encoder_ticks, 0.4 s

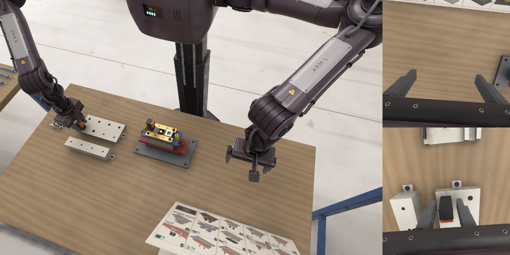R joints 84 62 -121 100 -55 -8 35, 409 -335 46, 0 0 -100, -100 0 0, 37. L joints 112 69 -129 108 -70 2 -53, 423 361 172, 0 0 -100, 1 -100 0, 110. Torso joints 871. Base. Camera 709 287 857, -46 -18 -87, -31 95 -3
3009,2754,672,3180,1423,1955,2450,37,3318,2832,581,3273,1253,2067,1442,110,871,0,0,2048

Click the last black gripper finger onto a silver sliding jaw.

3009,2754,672,3180,1423,1955,2450,0,3318,2832,581,3273,1253,2067,1442,110,871,0,0,2048
